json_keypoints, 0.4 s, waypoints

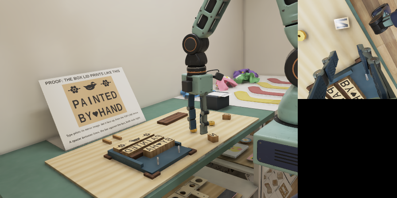R 342 42 81, 1 1 -100, -95 31 -1, 48. Base. Camera -134 728 379, 70 -68 -22, -71 -70 -8
{"arm": {"points": [341.2, 41.0, 201.0, 374.5, 31.2, 81.2, 309.7, 52.1, 80.8]}, "base": [0.0, 0.0, 0.000]}

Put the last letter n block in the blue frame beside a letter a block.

{"arm": {"points": [321.5, -13.7, 195.1, 353.1, -27.3, 75.2, 290.5, -0.6, 75.0]}, "base": [-0.2, 0.1, 0.000]}
